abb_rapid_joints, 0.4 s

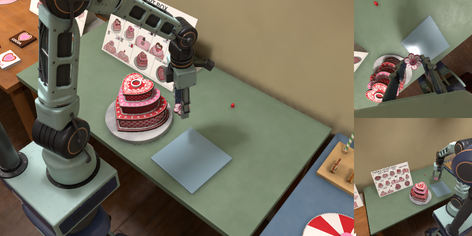R joints -11 11 -26 122 6 48 12, 400 -87 190, 0 -1 -100, -51 -86 0, 49. Torso joints 417. Base. Camera -253 -627 1074, 51 44 -74, 65 -76 -1
MoveAbsJ [-10.6,11.1,-25.7,122.1,6.1,47.9,11.9], vmax, fine, tool0;
g_MoveTo 48.5;
Set_torso [416.9];
Set_base [0.0,0.0,0.0];

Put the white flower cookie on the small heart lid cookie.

MoveAbsJ [-20.9,7.6,-20.2,120.4,3.3,52.8,29.5], vmax, fine, tool0;
g_MoveTo 47.1;
Set_base [-0.1,0.1,0.0];
